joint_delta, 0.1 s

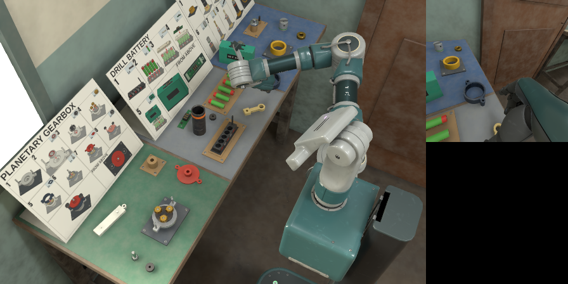R joints 126 72 -134 111 -113 111 -4, 432 -474 126, 32 -31 -89, -71 -70 -1, 68, tips 15 -10 124, 15 103 124, 6 43 74, -10 41 66, -21 39 60. Torso joints 667. Base. Camera 39 548 1265, 29 -51 -81, -88 -47 -2

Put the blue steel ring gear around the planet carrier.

R463554532446452499454501t500499499i500500500m500500500r500500500l500500500 B500500500
